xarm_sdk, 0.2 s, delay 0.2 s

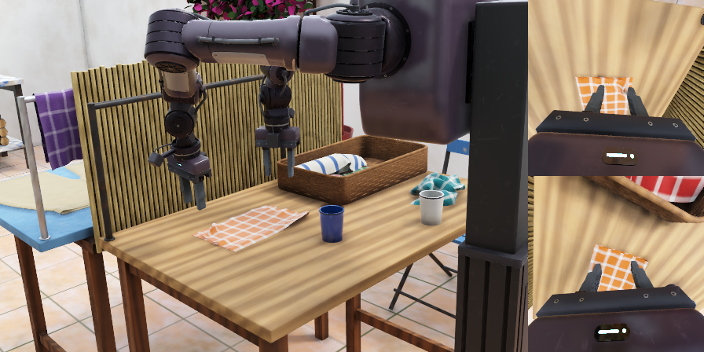R 539 -144 112, 0 0 -100, -94 -35 0, 53. L 564 150 113, 7 -15 -99, 99 -13 9, 42. Camera -448 1068 583, 62 -72 -29, -77 -64 -5
right.set_servo_cartesian([538.6, -144.2, 112.1, 180.0, -0.1, -69.7])
right.set_gripper_position(412)
left.set_servo_cartesian([564.1, 150.1, 113.1, 174.6, 7.9, 81.5])
left.set_gripper_position(322)

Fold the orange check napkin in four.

right.set_servo_cartesian([538.0, -135.3, 108.1, 179.9, 0.0, -64.7])
right.set_gripper_position(443)
left.set_servo_cartesian([564.2, 150.1, 112.8, 174.6, 7.9, 81.5])
